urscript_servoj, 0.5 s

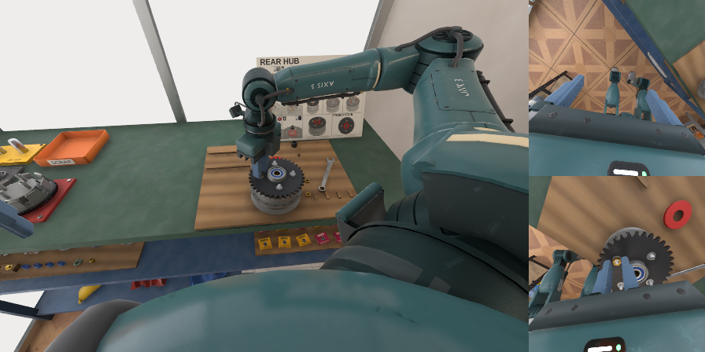R joints 108 63 -111 121 -86 81 -143, 386 -265 122, 0 0 -100, 31 -95 0, 18. L joints 106 48 -82 116 -71 103 -109, 377 177 261, 0 0 -100, 0 -100 0, 110. Torso joints 407. Base. Head -38 47. Camera 92 -49 485, 54 -42 -73, -61 -79 0
servoj([1.8853, 1.1076, -1.9436, 2.1039, -1.4977, 1.4207, -2.4921]) # right
rq_move(213) # right
servoj([1.8447, 0.8333, -1.4237, 2.0178, -1.2462, 1.7997, -1.9039]) # left
rq_move(0) # left
set_torso([0.407])
set_base([0.000, 0.000, 0.0000])
set_head([-0.6620, 0.8136])

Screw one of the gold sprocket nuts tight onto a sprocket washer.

servoj([1.8602, 1.1074, -1.9452, 2.1027, -1.5189, 1.4040, -2.6528]) # right
set_head([-0.6593, 0.8132])
